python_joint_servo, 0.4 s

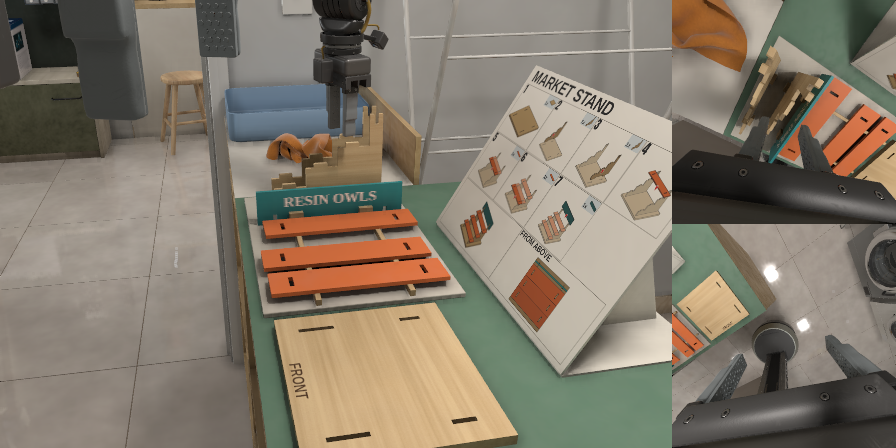R joints 136 28 -118 110 -72 36 168, 480 -219 420, 0 0 -100, 0 -100 0, 110. L joints 111 69 -130 94 -68 6 -29, 442 558 160, 0 -1 -100, 60 -80 0, 42. Torso joints 845. Camera 593 -494 473, -14 90 -42, 99 15 0
right.servo_j([2.371, 0.483, -2.061, 1.913, -1.263, 0.628, 2.924])
right.gripper.move(0.110)
left.servo_j([1.930, 1.198, -2.276, 1.646, -1.195, 0.108, -0.503])
left.gripper.move(0.042)
torso.move(0.845)

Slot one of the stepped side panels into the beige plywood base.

right.servo_j([2.369, 0.483, -2.061, 1.914, -1.262, 0.626, 2.925])
left.servo_j([1.869, 1.209, -2.227, 1.636, -1.185, 0.082, -0.819])
left.gripper.move(0.037)
torso.move(0.846)
